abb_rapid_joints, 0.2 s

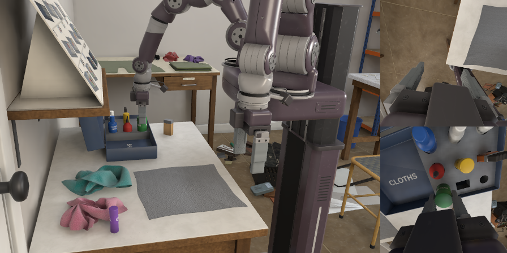R joints 25 28 62 68 0 22 -20, 398 -349 81, 1 0 -100, -10 -100 0, 40. L joints 43 22 5 143 0 9 -43, 237 355 222, 0 0 -100, 1 -100 0, 94. Torso joints 791. Base. Camera 554 1064 574, -23 -91 -35, -97 23 3
T_ROB_R: MoveAbsJ [25.5,28.0,61.6,67.6,0.1,22.1,-19.9], vmax, fine, tool0;
T_ROB_R: g_MoveTo 40.0;
T_ROB_L: MoveAbsJ [43.4,22.0,5.2,143.5,-0.1,9.2,-42.7], vmax, fine, tool0;
T_ROB_L: g_MoveTo 94.0;
Set_torso [791.0];
Set_base [0.0,0.0,0.0];

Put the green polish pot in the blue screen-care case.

T_ROB_R: MoveAbsJ [25.4,29.5,61.6,66.7,0.1,21.4,-19.9], vmax, fine, tool0;
T_ROB_R: g_MoveTo 36.2;
T_ROB_L: MoveAbsJ [43.4,22.0,5.1,143.5,-0.2,9.2,-42.6], vmax, fine, tool0;
